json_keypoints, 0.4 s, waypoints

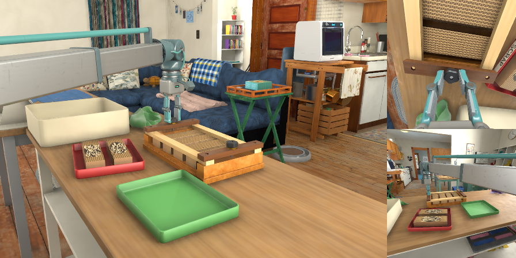R 905 491 899, 0 0 -100, -98 -18 0, 31. Camera 332 -503 1179, 53 80 -27, 83 -55 0
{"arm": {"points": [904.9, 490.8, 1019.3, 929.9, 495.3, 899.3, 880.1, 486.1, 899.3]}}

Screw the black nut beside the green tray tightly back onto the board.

{"arm": {"points": [904.9, 490.8, 1019.3, 926.0, 491.9, 899.3, 883.9, 489.6, 899.3]}}
